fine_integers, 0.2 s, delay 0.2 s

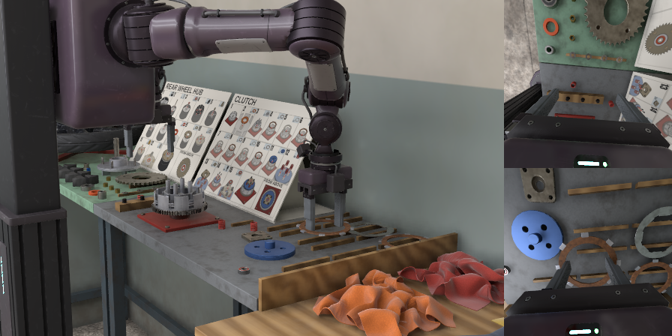R 437 -273 60, 1 0 -100, 100 0 1, 66. L 322 335 134, 0 0 -100, 100 1 0, 110. Base. Camera -521 -1466 508, 53 82 -21, 84 -54 0
43655,-27287,5987,22198,22155,30,6584,32167,33486,13436,22130,22248,28,11000,0,0,0

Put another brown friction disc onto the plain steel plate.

40216,-18517,8019,22255,22210,23,7107,32164,33505,13397,22103,22280,17,11000,-23,21,-2
